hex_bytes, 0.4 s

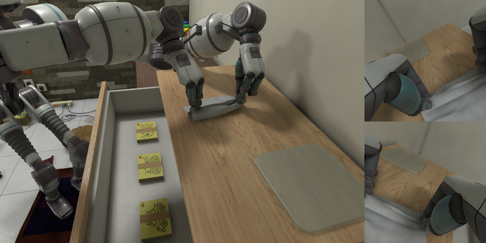R 46 384 574, 19 98 -2, 27 -7 -96, 0, tips 18 49 154, 26 61 154, 9 56 78. L 197 383 615, -12 99 -8, -25 5 97, 0, tips 22 -47 154, 25 -65 155, 9 -56 78. Camera 1377, 1 62 79, 100 -1 0

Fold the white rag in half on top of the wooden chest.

8118097A8800800800FFF80080080080080080080080080080B7F57B07F38037FFFFF800800800800800800800800800
